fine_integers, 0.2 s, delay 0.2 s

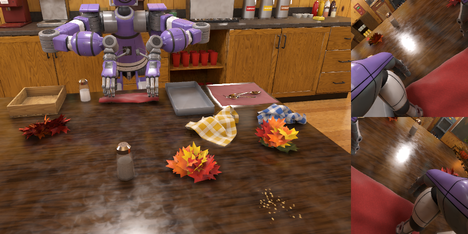R 525 -81 803, 0 0 -100, 99 -17 0, 72, tips 15 3 125, 21 90 126, 4 90 125, -13 91 121. L 555 94 803, 0 1 -100, -98 18 0, 72, tips 15 -3 124, 21 -90 125, 4 -90 125, -13 -90 122. Base. Camera 1770 -12 1258, -88 16 -44, 18 98 0
52481,-8111,80341,-24042,-20219,36,7150,1501,342,12465,2099,8984,12578,386,8999,12549,-1265,9066,12147,55548,9358,80296,-20129,24046,74,7198,1498,-302,12430,2096,-9016,12543,373,-8985,12511,-1251,-9041,12186,0,0,0

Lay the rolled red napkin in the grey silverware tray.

52476,-8115,79251,-24042,-20227,34,7130,1511,377,12487,2094,9004,12576,391,9019,12550,-1261,9086,12146,55541,9365,79181,-20132,24038,66,7174,1505,-312,12432,2090,-8984,12507,377,-9004,12513,-1245,-9033,12173,8,11,2
